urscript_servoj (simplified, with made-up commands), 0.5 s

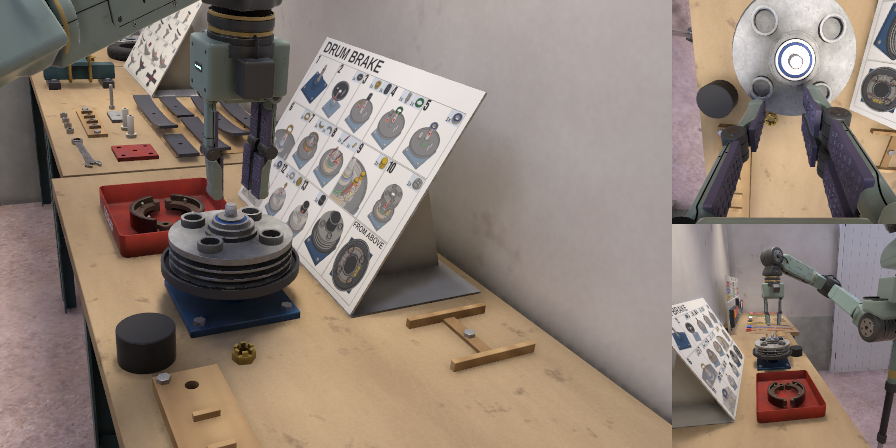R joints 60 110 -65 108 -59 103 -61, 630 7 172, -3 7 -100, 89 46 1, 32. Torso joints 568. Base. Camera 672 -670 410, 9 92 -39, 100 -7 7
servoj([1.0545, 1.9206, -1.1358, 1.8798, -1.0252, 1.8063, -1.0600])
rq_move(186)
set_torso([0.568])
set_base([0.000, 0.000, 0.0000])

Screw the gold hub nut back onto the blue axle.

servoj([1.1953, 1.8430, -1.2572, 1.9429, -1.1940, 1.7495, -1.4351])
set_base([0.000, 0.000, 0.0001])
